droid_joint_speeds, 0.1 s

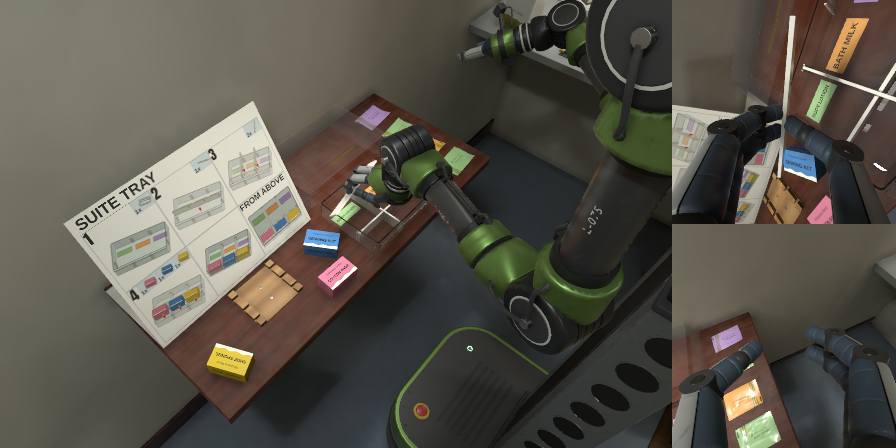R joints 30 -15 116 52 -69 55, 508 -354 221, 72 -26 -64, -34 -94 0, 44, tips 0 -31 145, 12 30 147, -12 30 147. L joints -19 -12 106 6 -84 27, 483 103 118, 74 -2 -68, -66 -20 -72, 0, tips 0 8 144, 12 -7 145, -12 -6 146. Torso joints 817. Base. Camera 56 664 895, 40 -47 -79, -74 -67 2

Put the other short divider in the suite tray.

[0.00, 0.00, 0.00, 0.00, 0.00, 0.00, 0.66, 0.000, 0.000, 0.000, 0.000, 0.000, 0.000, 0.000, 0.000, 0.000, -0.40, 0.34, -0.23, -0.42, -0.50, -0.82, 1.00, 0.000, 0.000, 0.000, 0.000, 0.000, 0.000, 0.000, 0.000, 0.000, 0.000, 0.000, 0.000, 0.00]
